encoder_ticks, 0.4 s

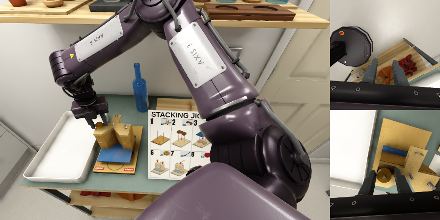R joints 123 19 -142 87 -51 33 -173, 559 -175 1034, 0 0 -100, -53 -85 0, 38. L joints 126 55 -131 122 -71 12 -119, 410 250 1031, 0 -1 -100, 100 0 0, 30. Torso joints 801. Base. Head -49 46. Camera 109 -60 1513, 45 -53 -72, -75 -66 0
3452,2263,428,3040,1467,2423,81,38,3486,2674,561,3431,1240,2183,698,30,801,0,0,2048,1491,2571

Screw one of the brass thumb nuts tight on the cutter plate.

3452,2262,428,3037,1466,2424,80,18,3486,2674,561,3432,1240,2182,698,30,801,0,0,2048,1491,2571
